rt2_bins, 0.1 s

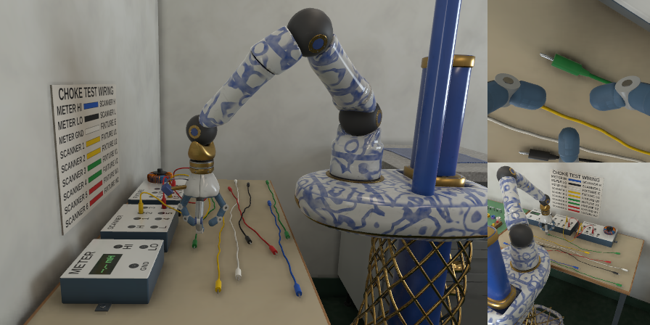R 483 122 846, -1 -3 -100, -3 -100 3, 38, tips 0 -28 133, 23 13 132, -23 14 132. Base. Camera 413 1010 1210, -3 -98 -21, -100 3 3

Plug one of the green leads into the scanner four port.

0 131 127 128 128 129 125 187 128 128 128 128 128 128 128 128 128 128 128 128
